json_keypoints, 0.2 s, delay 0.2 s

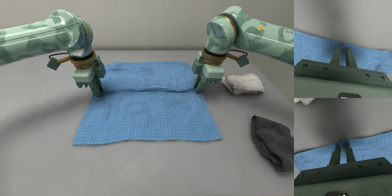R 590 -195 157, 0 2 -100, -100 1 0, 17. L 574 180 157, 0 0 -100, 100 -1 0, 17. Base. Head 0 50. Camera 266 0 485, 64 0 -77, 0 -100 0
{"right": {"points": [590.5, -196.9, 277.4, 608.5, -195.0, 157.3, 571.7, -194.6, 157.4]}, "left": {"points": [573.6, 180.1, 277.2, 592.3, 179.9, 157.3, 555.6, 180.3, 157.2]}, "base": [0.0, 0.0, 0.000], "head": [-0.001, 0.873]}

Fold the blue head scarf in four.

{"right": {"points": [590.3, -197.4, 272.7, 605.2, -195.8, 152.6, 574.5, -195.5, 152.8]}, "left": {"points": [574.5, 180.2, 273.6, 590.0, 180.1, 153.6, 559.2, 180.3, 153.6]}, "base": [-0.1, 0.0, 0.000]}
